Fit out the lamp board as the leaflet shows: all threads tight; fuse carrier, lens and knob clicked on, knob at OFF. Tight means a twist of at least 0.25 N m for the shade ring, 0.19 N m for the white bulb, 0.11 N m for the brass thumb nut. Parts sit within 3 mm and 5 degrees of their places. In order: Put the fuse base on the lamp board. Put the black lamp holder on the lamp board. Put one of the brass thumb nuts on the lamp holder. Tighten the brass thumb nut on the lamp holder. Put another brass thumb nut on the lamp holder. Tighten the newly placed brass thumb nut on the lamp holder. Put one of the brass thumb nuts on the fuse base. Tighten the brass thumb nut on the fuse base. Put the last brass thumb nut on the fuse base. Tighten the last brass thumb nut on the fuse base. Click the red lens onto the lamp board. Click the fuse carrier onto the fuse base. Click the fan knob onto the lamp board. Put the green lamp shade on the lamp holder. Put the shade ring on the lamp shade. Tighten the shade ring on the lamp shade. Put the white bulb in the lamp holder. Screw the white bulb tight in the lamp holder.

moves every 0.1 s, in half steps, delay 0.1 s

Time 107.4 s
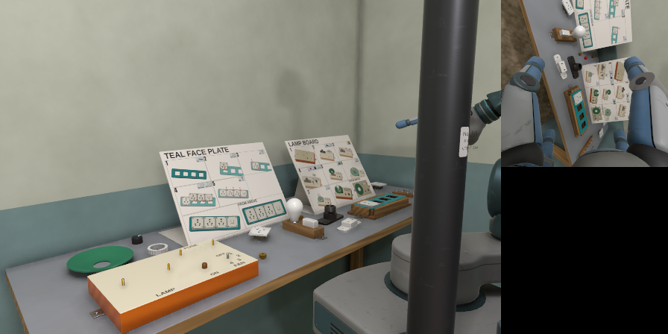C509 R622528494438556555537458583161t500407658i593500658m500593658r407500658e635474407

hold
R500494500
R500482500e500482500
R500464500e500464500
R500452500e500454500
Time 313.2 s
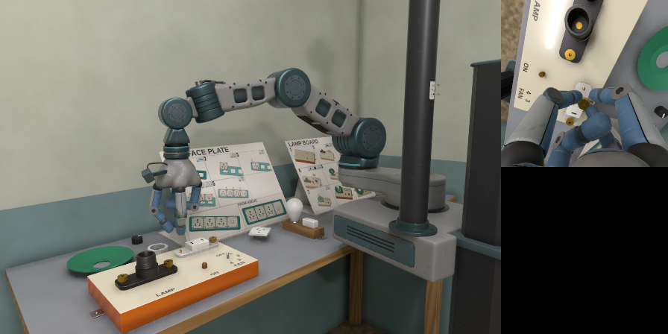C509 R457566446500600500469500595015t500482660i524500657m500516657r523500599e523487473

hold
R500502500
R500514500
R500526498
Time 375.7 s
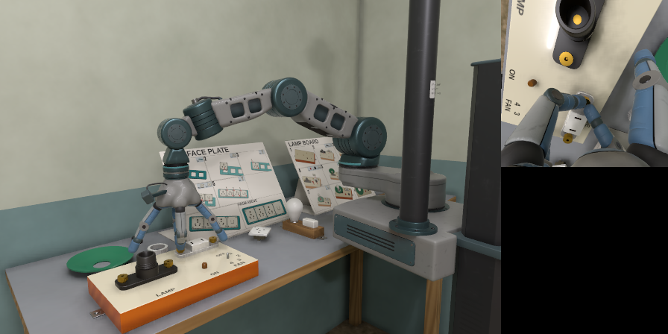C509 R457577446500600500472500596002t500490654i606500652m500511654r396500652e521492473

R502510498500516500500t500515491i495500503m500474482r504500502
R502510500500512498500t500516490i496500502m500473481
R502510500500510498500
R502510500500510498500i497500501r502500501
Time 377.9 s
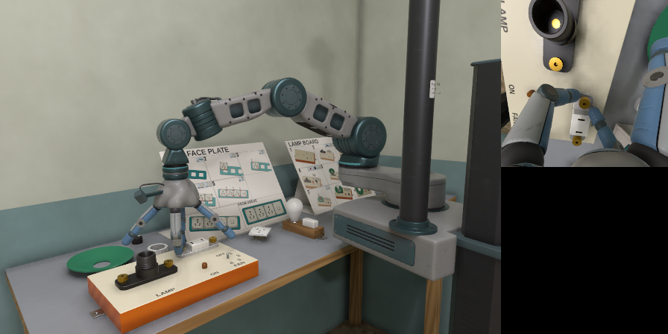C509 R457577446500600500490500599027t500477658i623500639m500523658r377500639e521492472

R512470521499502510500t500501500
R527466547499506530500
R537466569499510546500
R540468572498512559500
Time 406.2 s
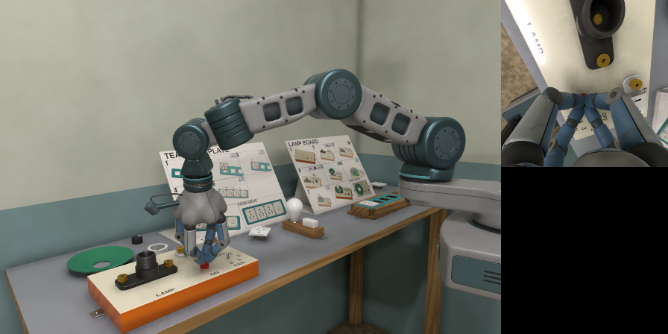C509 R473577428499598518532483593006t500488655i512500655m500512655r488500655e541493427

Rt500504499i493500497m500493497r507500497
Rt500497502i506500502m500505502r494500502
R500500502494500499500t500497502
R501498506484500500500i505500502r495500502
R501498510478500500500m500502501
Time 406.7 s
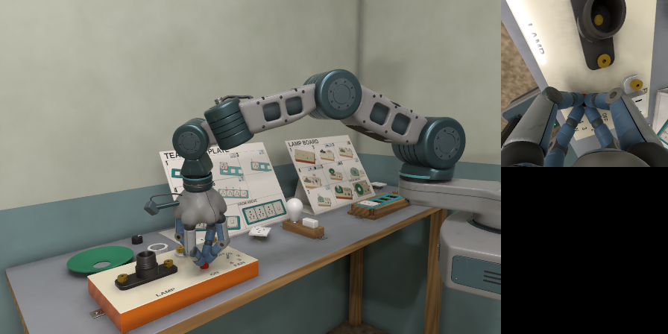C509 R473577427500598517532484593009t500485656i513500656m500513656r487500656e541493428

R503498510474500499500
R502502504480500498500
R500504504
R502508500496500500500
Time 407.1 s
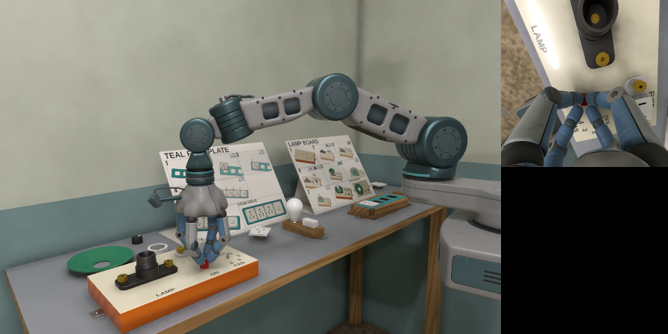C509 R474577429500600502532498595014t500484657i516500657m500516657r484500657e543494438

R500508500
R500508502
R500508502
hold
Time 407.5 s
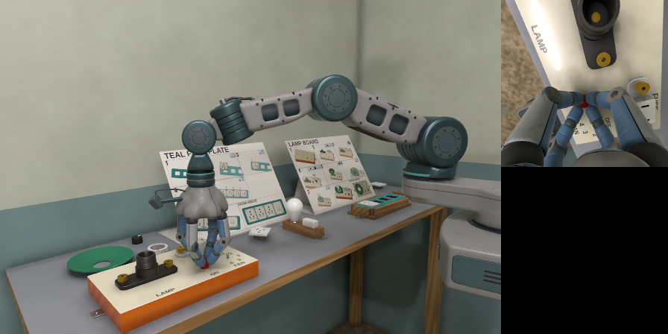C509 R474578428500600500532500595014t500484657i516500657m500516657r484500657e543495439

hold
hold
R500500500
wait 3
R500500500
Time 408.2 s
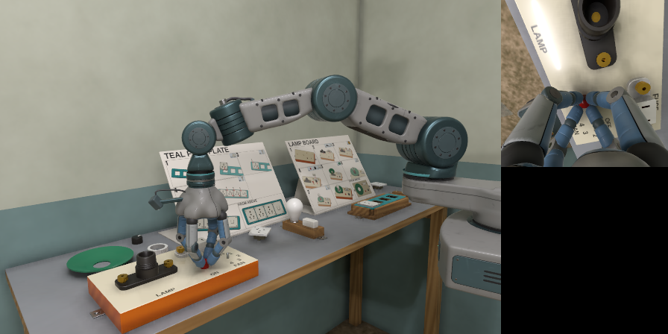C509 R474578428500600500532500595014t500483657i517500657m500517657r483500657e543495440

Rr501500500
hold
Rt500500501m500500501
Rt500497500i503500500m500503500r498500500
R500504500t500492500i509500500m500508500r493500500
R500506500t500492500i508500500r491500500
R500504500t500496500i505500500m500505500r494500500
R500502500i501500500m500501500r498500500
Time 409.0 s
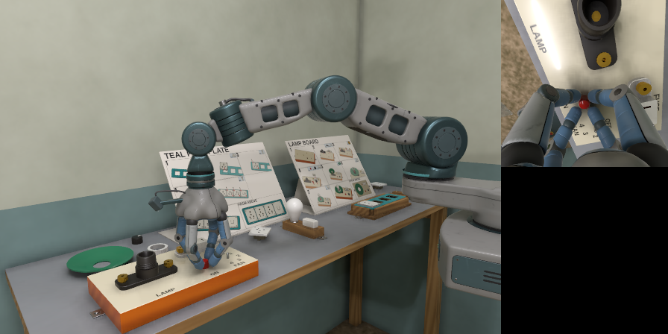C509 R474579428500600500532500595027t500477658i523500657m500523658r478500658e543495439

R500502500
R500502500r501500500
R500502500
hold
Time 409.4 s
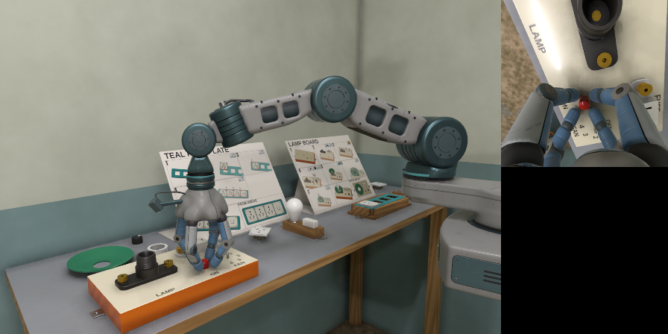C509 R474579428500600500532500595029t500476658i524500657m500524658r476500658e543495439

hold
Rt500503500i498500500m500497500r503500500
Rt500505500i495500500m500495500r505500500
Rt500505500m500495500r505500500
Rt500505500i495500500m500495500r505500500
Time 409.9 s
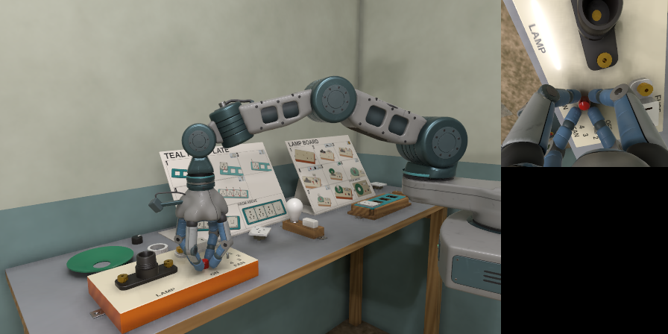C509 R474580428500600500532500595022t500479658i521500657m500521658r479500658e542495439

Rt500504498i494500497m500494497r506500497
Rt500511495i485500492m500484492r516500492
Rt500511494i484500492m500483491r517500491
Ri486500493
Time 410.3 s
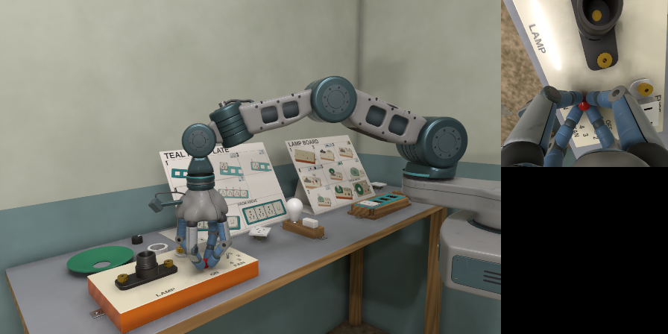C509 R474580428500600500532500595015t500483657i517500656m500517657r483500657e542495439

Rm500485492
hold
Ri486500493
hold
R500504500
R500508500
R500508500
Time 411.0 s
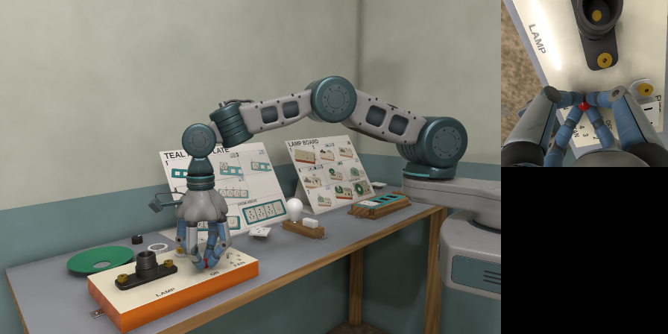C509 R474580428500600500532500595015t500483657i517500656m500517657r483500657e542495439

R500510500t500511494i484500491m500482490r518500490
R500514500t500513493i481500489m500480488r521500488
R500516500t500514492i479500487m500477486r523500486
Rt500516491i476500486m500475484r526500484
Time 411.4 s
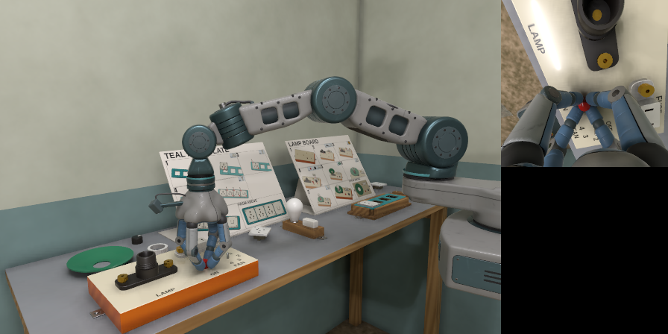C509 R474580428500600500532500595014t500484656i516500656m500516656r484500656e542496439

Rt500517491i475500485m500473484r527500483
Rt500518490i473500483m500472482r529500481
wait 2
R500506500
R500500500
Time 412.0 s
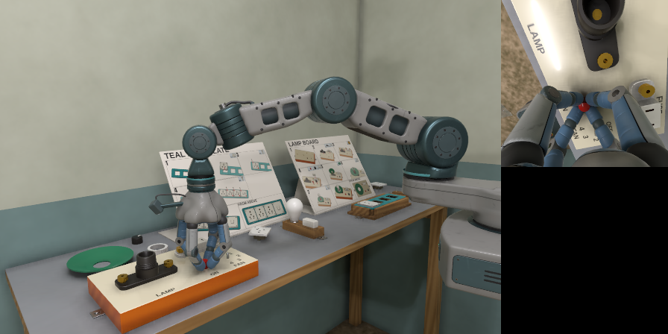C509 R474581428500600500532500595013t500484656i516500656m500516656r484500656e542496439

R500494500
R500492500
R500492500t500513493i480500489m500478487r522500487
Rt500512494i482500490m500480489r520500489
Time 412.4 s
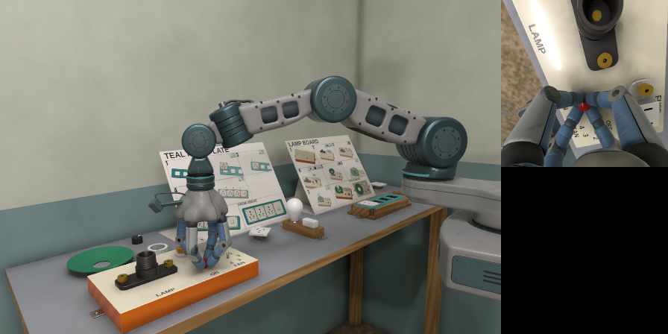C509 R474580428500600500532500595013t500484656i516500656m500516656r484500656e542495439

hold
hold
R500506500
R500512500
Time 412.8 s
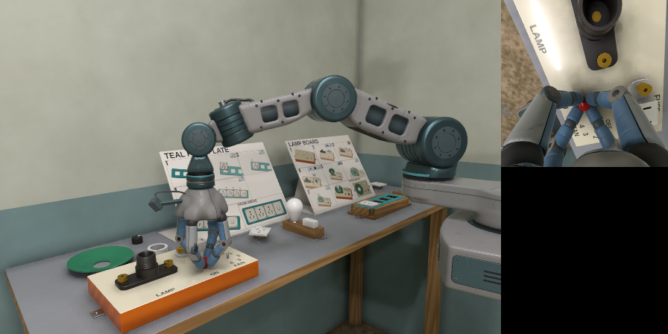C509 R474579428500600500532500595014t500484656i516500656m500516656r484500656e542495439

R500516500
R500514500
R500518500t500514493i480500489m500478487r522500487
R500520500t500515492i477500487m500475485r525500485
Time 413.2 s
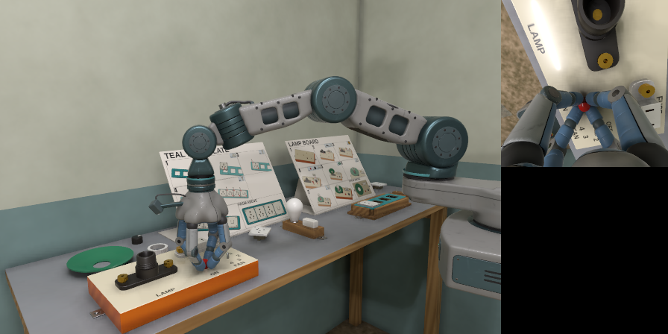C509 R474581428500600500532500595014t500484656i516500656m500516656r484500656e542496439

R500520502t500517490i475500484m500473482r528500482
Rt500518490i474500483
Ri473500483m500472482
R500520500t500519489i472500482m500471481r529500481
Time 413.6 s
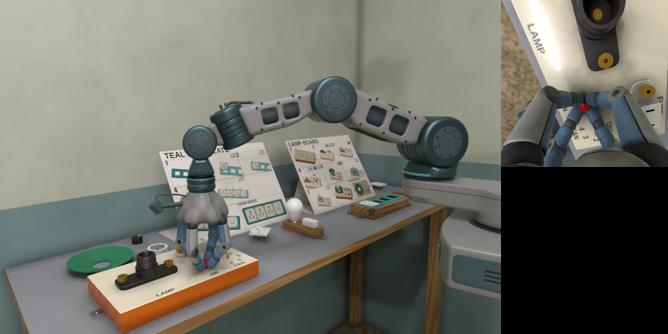C509 R474581428500600500532500595013t500484656i516500656m500516656r484500656e542496439

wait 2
R500512500
R500504502
R500498502
R500492500
R500492500t500517490i474500484m500474483r527500483
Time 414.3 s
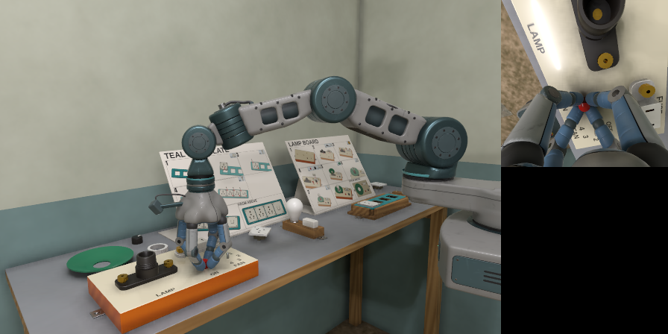C509 R474580428500600500532500595013t500484656i516500656m500516656r484500656e542495439

R500494500t500513493i480500489m500479488r521500488
hold
hold
Rm500479488
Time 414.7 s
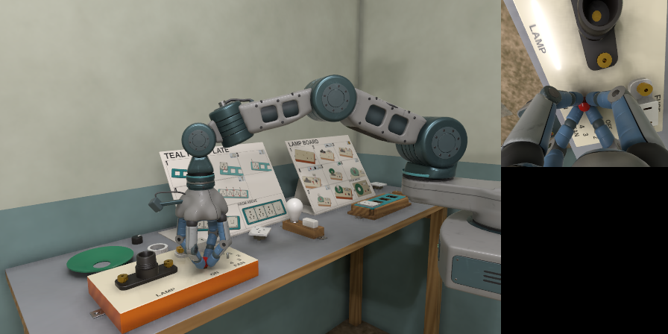C509 R474579428500600500532500595014t500484656i516500656m500516656r484500656e542495439

hold
R500498500
R500494500
R500490500
R500486500
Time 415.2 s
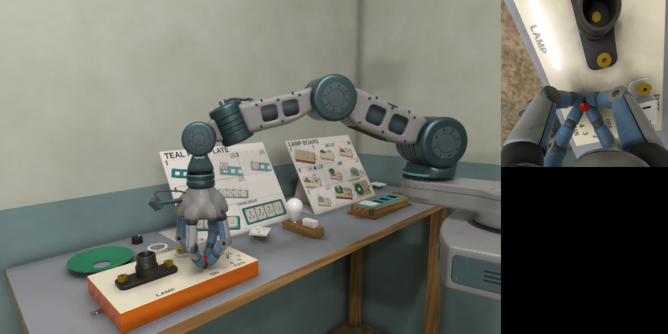C509 R474578428500600500532500595014t500484656i516500656m500516656r484500656e542494439

R502486500
R502490500
hold
hold
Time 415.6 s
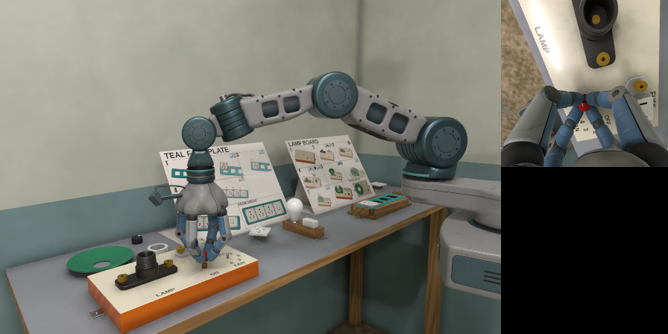C509 R474576428500600500532500595014t500484656i517500656m500516656r484500656e543493439

hold
R500506502
R500510502
R500512500
R500512500
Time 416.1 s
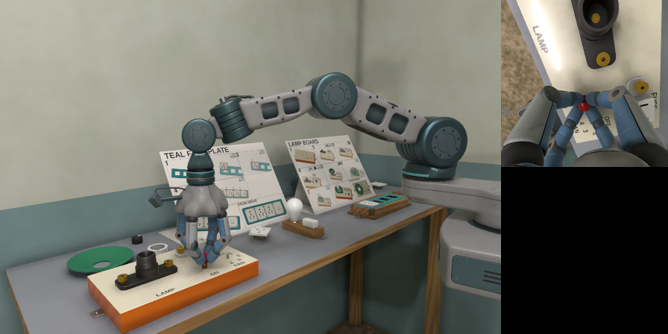C509 R474577428500600500532500595014t500484656i517500656m500516656r484500656e543494439

R500512500
R500510500
R500510500
R500510500
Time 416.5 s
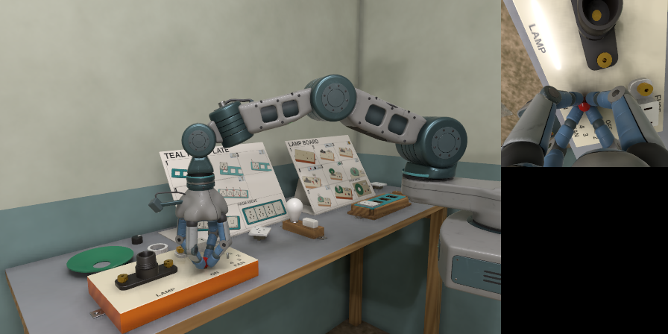C509 R474579428500600500532500595014t500484656i517500656m500516656r484500656e542495439

R500510500
R500512500i479500487m500478487r522500487
R500514500t500515492i476500485m500475485r525500485
R500516500t500517490i473500482m500472482r527500482
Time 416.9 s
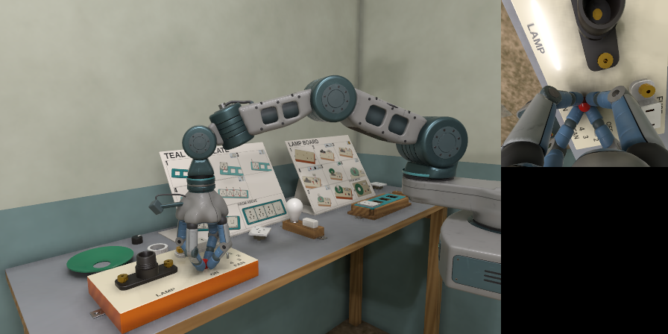C509 R474581428500600500532500595013t500484656i516500656m500516656r484500656e542495439

Rt500519490i472500482m500471481r529500481
hold
Rt500519489i471500480m500470480r530500480
hold
Ri471500481r529500481
Rm500471481
Rt500514492i478500486m500477486r523500486
R500506500t500505498i492500496m500492496r508500496
R500498500t500499500i501500500m500501500r499500500e504506504
Rt500498500i502500500m500502500r498500500e504506504
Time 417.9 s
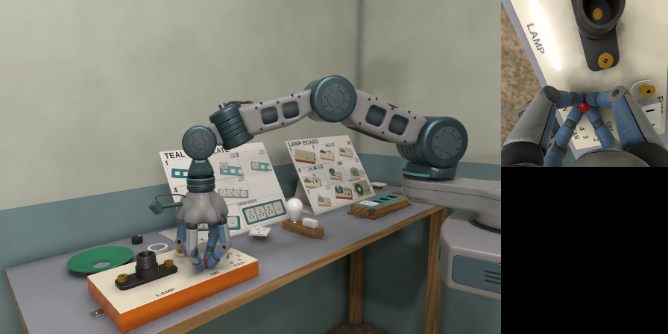C509 R474581428500600500532500595014t500484656i516500656m500516656r484500656e542495439

hold
R500500500
hold
R500498500
R500490500
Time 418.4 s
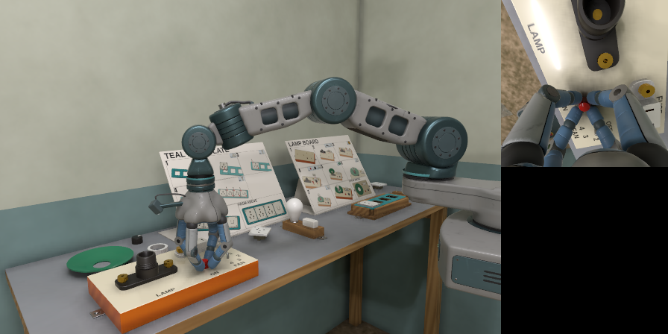C509 R474580428500600500532500595019t500481656i519500656m500519656r481500656e542496439

R500480500
R500476500r501500499
R500478500m500499499
R500488500
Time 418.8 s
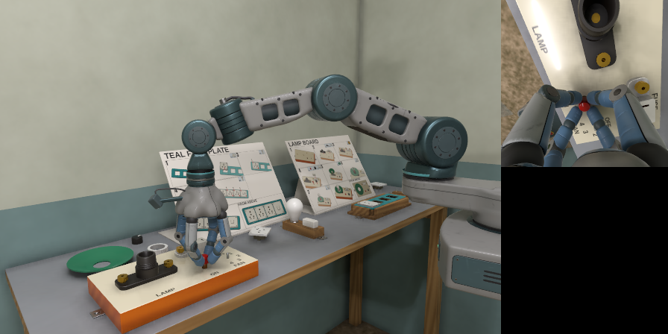C509 R474577428500600500532500595019t500481656i519500656m500519656r481500656e543494439

hold
Rt500501499
hold
Rt500497501i498500501m500503501r497500501
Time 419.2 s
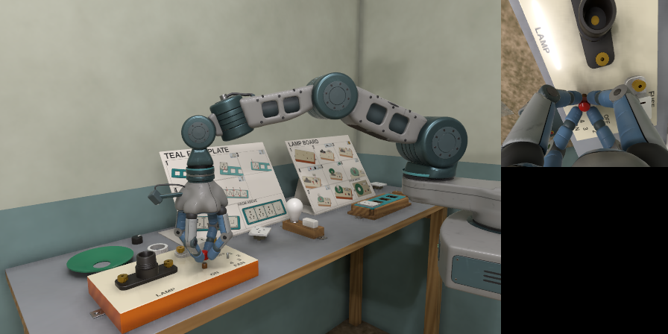C509 R474575428500600500532500595018t500481656i519500656m500518656r482500656e543494439

Rt500496502r496500502
hold
Ri497500501m500502501
Ri496500500m500502501
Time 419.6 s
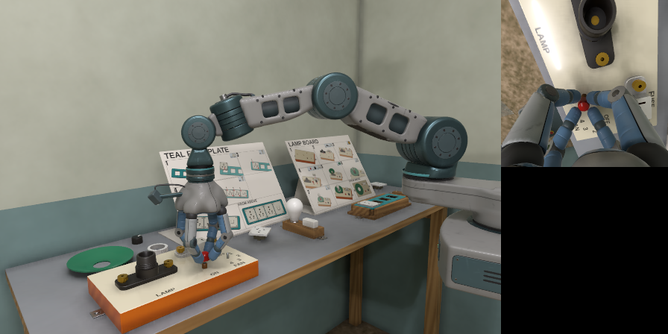C509 R474575428500600500532500595024t500478657i517500657m500521657r479500657e543494439

Ri496500500
Ri495500500
Ri496500500
Ri495500500
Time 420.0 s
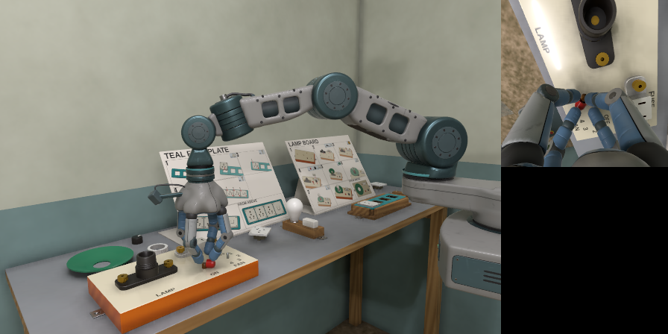C509 R474575428500600500532500595026t500478657i513500657m500522657r478500658e543494439

Ri495500500
Ri495500500
Rt500506498i493500496m500492497r509500497
Rt500516492i479500485m500476487r524500487
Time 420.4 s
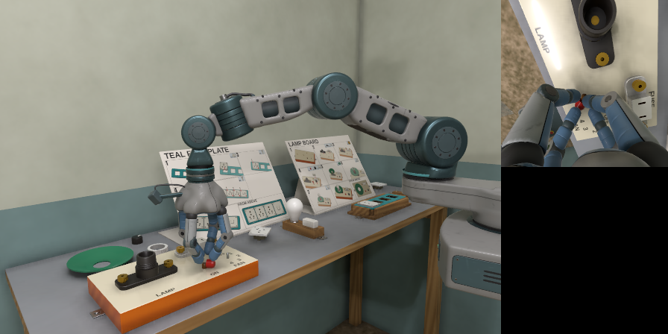C509 R474575428500600500532500595026t500478657i507500657m500522657r478500658e543494439

Rt500504500i500500501m500496500r504500500
Rt500500503m500501503r499500503
Rm500501503
Rt500504500m500497501r502500501
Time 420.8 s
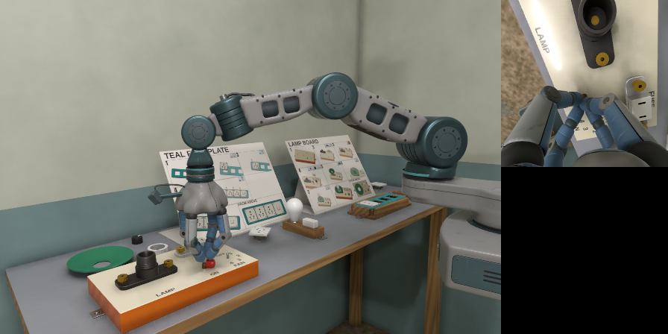C509 R474575428500600500532500595013t500484656i503500655m500516656r486500655e543494439

Rt500506499m500495500r504500500
Rt500506499m500494499r505500500
Rt500506499m500494499r505500500
Rt500507499m500493499r505500500
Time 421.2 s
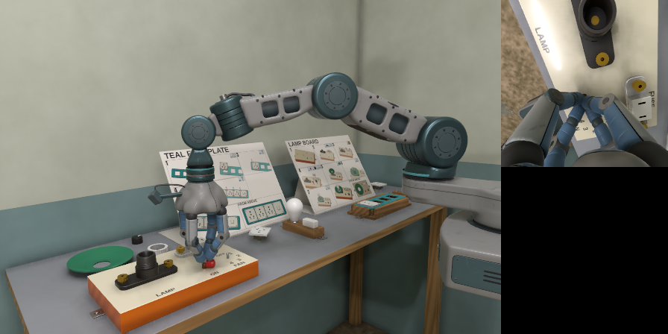C509 R474575428500600500532500595011t500486659i505500658m500515658r488500658e543494439

Rt500508499m500493499r506500500
Rt500508498m500492498
Rt500508496i494500497m500491496r507500497
Rt500508495i494500496m500490495r508500495
Rr508500496
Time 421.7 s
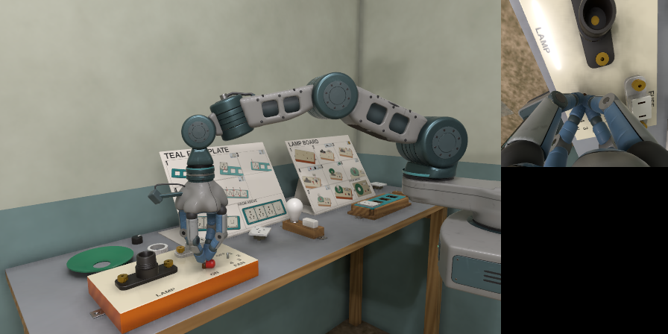C509 R474575428500600500532500595007t500487660i507500658m500513660r490500659e543493439

Rt500508496r508500496
Ri495500497
Rt500507496
R500502500
R500506500i495500497m500492495
R500510500t500507497i496500497
R500514500m500492496
R500516500t500506497r507500497
R500520500
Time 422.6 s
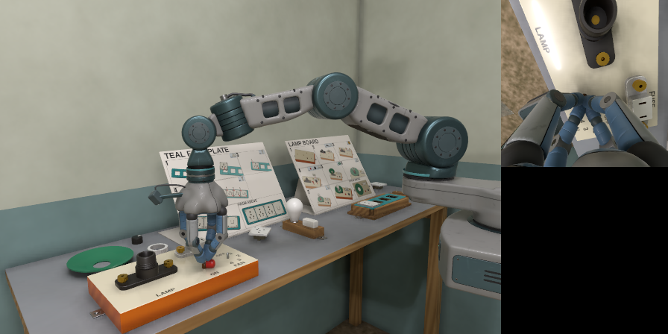C509 R474576428500600500532500595008t500487659i507500657m500513659r492500658e543494439

R498524502m500492496r506500497
R498526502
R498528502
Rt500505497r505500498
Ri496500497
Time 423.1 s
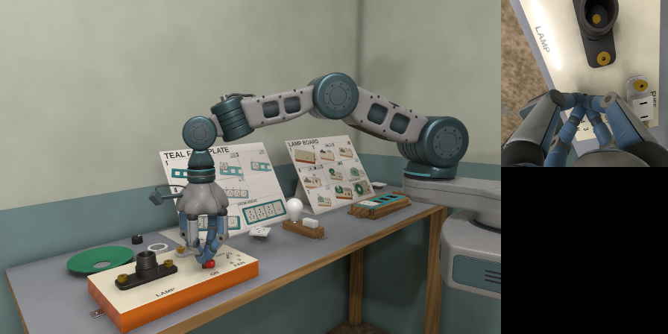C509 R474576428500600500532500595008t500487659i507500657m500513659r492500657e543494439

hold
Ri496500498r504500499
Ri496500498m500493496
Rt500505498
R496524502i497500498
R496518502r503500499
R496512502
R498508502
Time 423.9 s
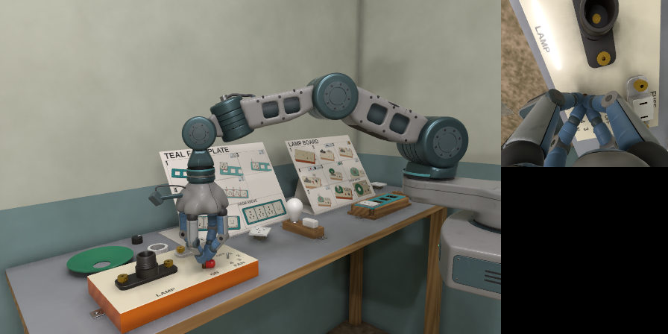C509 R474576428500600500532500595008t500487658i508500657m500514658r492500656e543494439

R498504500m500493497
R498500500t500504498
R498496500
R500492502
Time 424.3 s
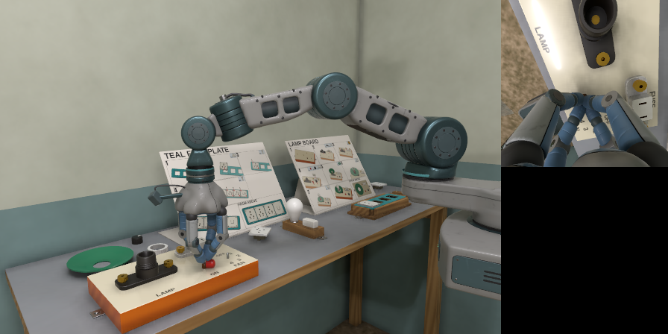C509 R474576428500600500532500595008t500487658i508500656m500514659r491500657e543494439

R500486502
R500478500t500501499i502500501m500496499r501500500
R500468500
R500456500
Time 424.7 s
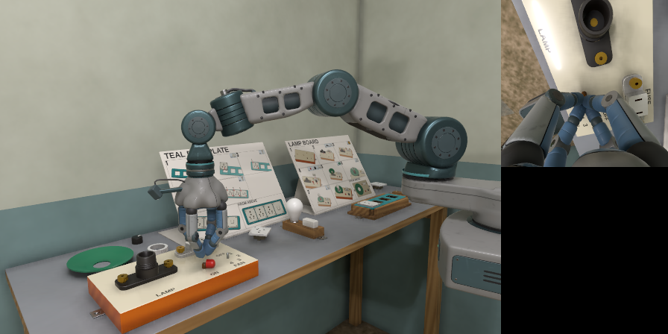C509 R474572428500600500532500595009t500486658i508500657m500514659r491500658e543492439

R500460500m500495499
R500480500
Rm500495498
Rt500499498i502500498m500495496r502500498
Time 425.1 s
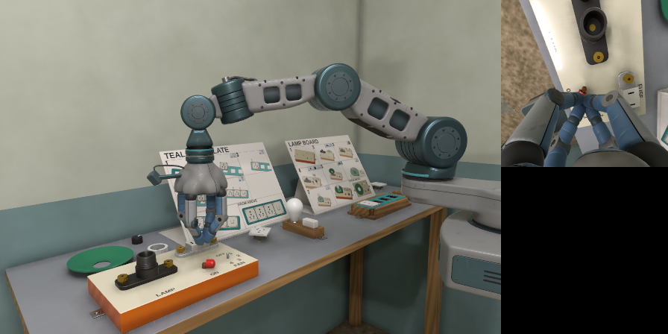C509 R474566428500600500532500595009t500486658i509500657m500513660r490500658e544489439

Rt500501498i500500497m500493495r504500497
Rt500497500i506500501m500498498r498500500
Rt500480507i535500510m500520506r475500507
Rt500454509i579500505m500541508r424500505
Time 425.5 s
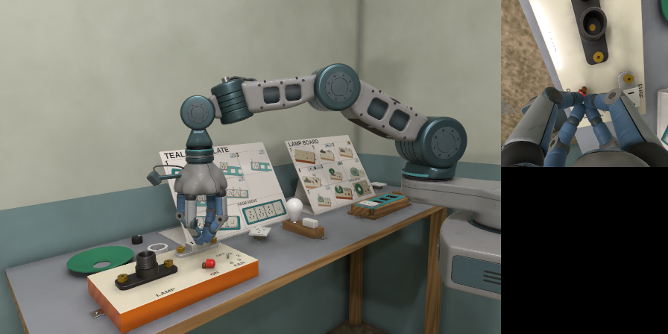C509 R474566428500600500532500595011t500483658i513500657m500513658r489500657e544489439

Rt500439503i593500489m500572501r403500490
Rt500444495i577500475m500566494r419500480
Rt500468494i544500476m500544491r454500479
Rt500482494r480500487
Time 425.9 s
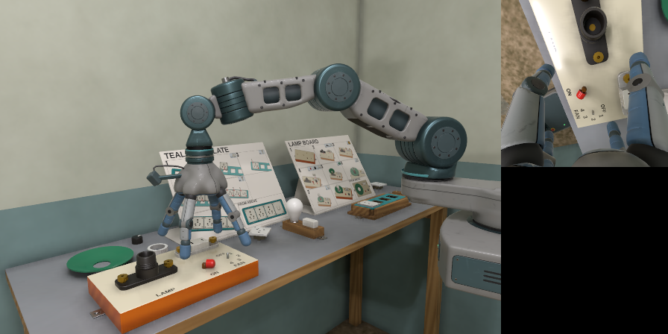C509 R474566428500600500532500595149t500416662i609500650m500583662r395500652e544489439

Rt500493497i511500490r490500492
Ri506500494m500502499r493500494
Rt500497498m500504498r506500505
Rt500517506i502500499m500483506r506500505
